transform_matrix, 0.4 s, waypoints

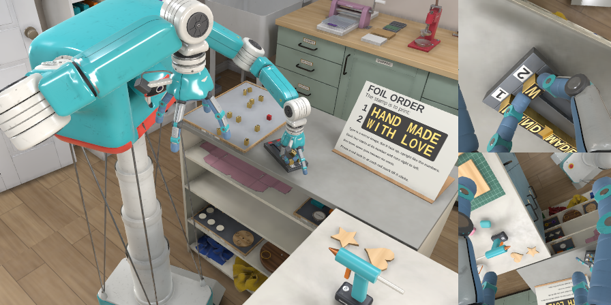R 381 -300 524, 0 0 -100, 0 100 0, 126, tips 0 -73 123, 72 0 123, 0 72 123, -72 0 123. L 472 284 37, 0 -1 -100, -67 -74 1, 15, tips 0 13 124, 89 0 114, 0 -15 124, -91 0 113. Base. Camera 699 -923 990, -29 74 -61, 93 36 1
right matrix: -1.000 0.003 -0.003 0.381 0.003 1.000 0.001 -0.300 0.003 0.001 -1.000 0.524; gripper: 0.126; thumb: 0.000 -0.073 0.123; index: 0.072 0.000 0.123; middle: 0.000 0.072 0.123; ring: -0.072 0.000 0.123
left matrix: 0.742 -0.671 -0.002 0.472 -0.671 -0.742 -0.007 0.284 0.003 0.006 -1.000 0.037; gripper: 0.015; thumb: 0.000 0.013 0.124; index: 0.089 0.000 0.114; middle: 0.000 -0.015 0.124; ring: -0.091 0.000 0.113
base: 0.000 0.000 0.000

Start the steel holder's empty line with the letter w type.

right matrix: -1.000 0.003 -0.002 0.381 0.003 1.000 0.001 -0.300 0.002 0.001 -1.000 0.524
left matrix: 0.742 -0.671 -0.002 0.472 -0.671 -0.742 -0.007 0.283 0.003 0.006 -1.000 0.037; gripper: 0.017; thumb: 0.000 0.015 0.124; middle: 0.000 -0.017 0.124; ring: -0.092 0.000 0.113
